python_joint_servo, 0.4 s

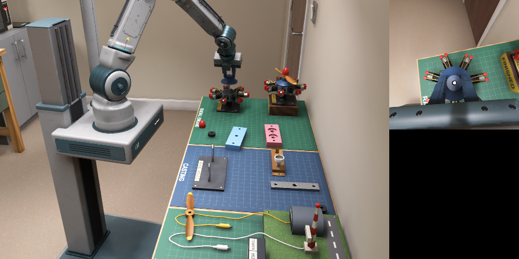R joints -59 27 -20 111 60 37 83, 402 427 958, -1 52 -86, 100 2 0, 26. Torso joints 501. Base. Camera 692 -1147 1530, -24 85 -47, 96 27 -1
arm.servo_j([-1.023, 0.467, -0.354, 1.945, 1.055, 0.651, 1.448])
arm.gripper.move(0.026)
torso.move(0.501)
base.move(0.000, 0.000, 0.000)

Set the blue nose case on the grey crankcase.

arm.servo_j([-1.040, 0.481, -0.374, 1.948, 1.086, 0.653, 1.420])
arm.gripper.move(0.000)
